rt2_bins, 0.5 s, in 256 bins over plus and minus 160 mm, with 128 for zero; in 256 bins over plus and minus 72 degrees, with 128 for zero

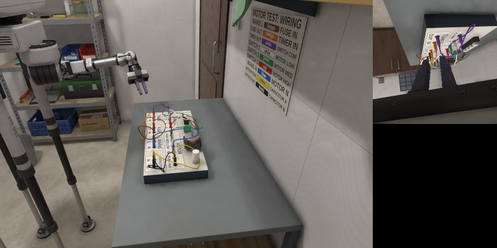R 596 231 150, 28 -73 -63, 93 36 0, 20. Base. Camera 691 -989 636, 10 86 -50, 99 -12 -1

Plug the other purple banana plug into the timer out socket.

0 72 132 195 128 128 128 115 128 128 128
